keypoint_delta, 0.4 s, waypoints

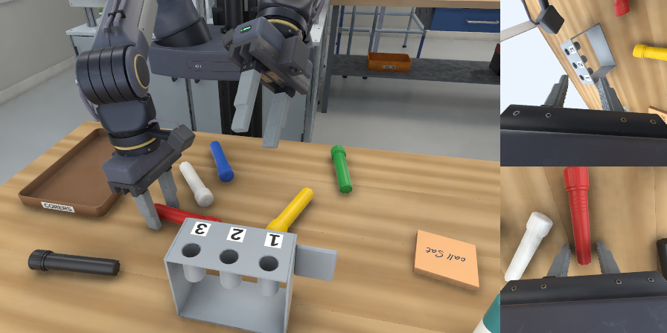R -148 375 410, 12 99 -6, -40 0 -92, 40. L 4 209 371, -23 65 -72, 64 66 39, 46. Camera 389, -1 58 82, 100 2 0

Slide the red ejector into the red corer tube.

R489438509 L500500500
